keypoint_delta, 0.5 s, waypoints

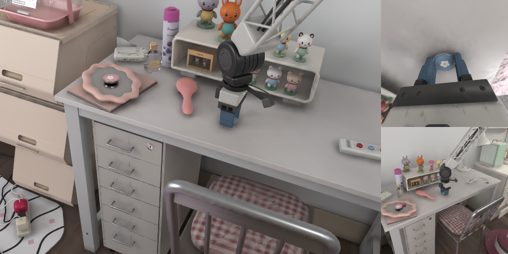R 160 603 868, 0 100 0, -41 0 -91, 42. Camera 618, 5 60 80, 100 -8 0

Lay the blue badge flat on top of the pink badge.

R492465503499501496503501505
